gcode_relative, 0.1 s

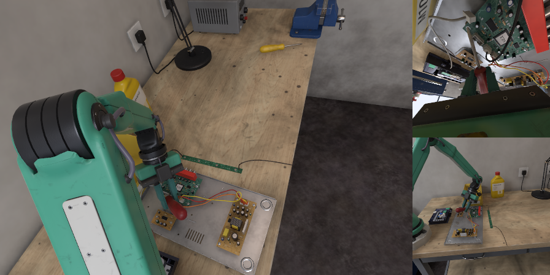R 272 175 61, -49 -31 -81, 78 -57 -25, 21. Camera 92 -101 658, 52 34 -78, 35 -92 -16

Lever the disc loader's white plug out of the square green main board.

G91 G1 X2.5 Y-9.4 Z18.7 A1.4 B0.3 C0.0 S0.0
